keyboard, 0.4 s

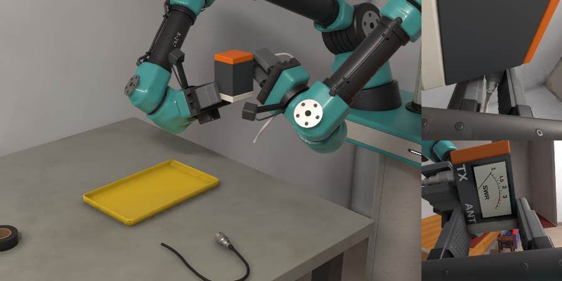R 33 432 1283, 60 -47 -65, -74 -1 -67, 55. L 97 379 1306, -59 -49 64, 34 -87 -36, 20. Camera 659, 0 39 92, 100 -1 0

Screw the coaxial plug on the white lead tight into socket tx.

R> a16 r19 w17 i21 j19 x10 L> r3 k22 l20 x11
